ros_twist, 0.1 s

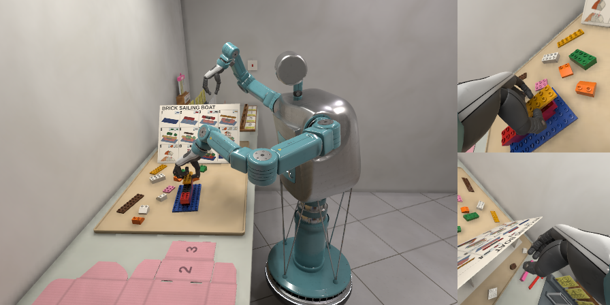R 426 -349 324, 0 0 -100, 99 -14 -1, 16, tips 15 31 124, 21 63 125, 4 62 125. L 603 90 66, 0 -1 -100, -99 16 0, 16, tips 17 -25 107, 18 -67 108, 6 -45 63. Base. Camera 591 1127 617, -14 -91 -40, -98 18 -5

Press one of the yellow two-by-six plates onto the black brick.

right_twist: {linear: {x: 0.000, y: 0.000, z: 0.000}, angular: {x: 0.00, y: 0.00, z: 0.00}}
right_gripper: {position: 0.017}
right_thumb: {thumb_x: 0.000, thumb_y: 0.000, thumb_z: 0.000}
right_index: {index_x: 0.000, index_y: 0.000, index_z: 0.000}
right_middle: {middle_x: 0.000, middle_y: 0.000, middle_z: 0.000}
left_twist: {linear: {x: 0.006, y: 0.003, z: -0.035}, angular: {x: -0.06, y: 0.00, z: -0.04}}
left_gripper: {position: 0.000}
left_thumb: {thumb_x: 0.000, thumb_y: 0.000, thumb_z: 0.000}
left_index: {index_x: 0.000, index_y: 0.000, index_z: 0.000}
left_middle: {middle_x: 0.000, middle_y: 0.000, middle_z: 0.000}
cmd_vel: {linear: {x: 0.000, y: 0.000}, angular: {z: 0.00}}
